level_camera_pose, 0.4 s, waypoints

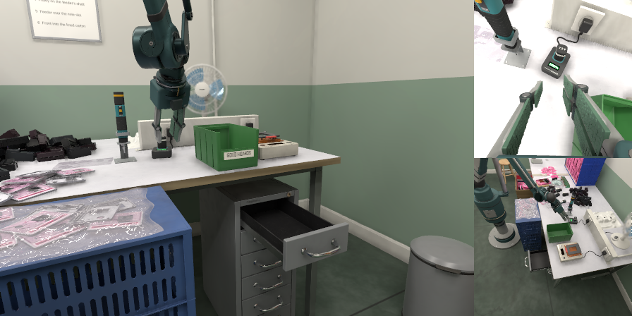R -251 131 1003, -24 82 51, 79 -14 59, 50. Camera 467, 0 22 98, 100 2 0
R437533501476582551579486559050

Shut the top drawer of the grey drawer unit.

R454537467470572562563467570050
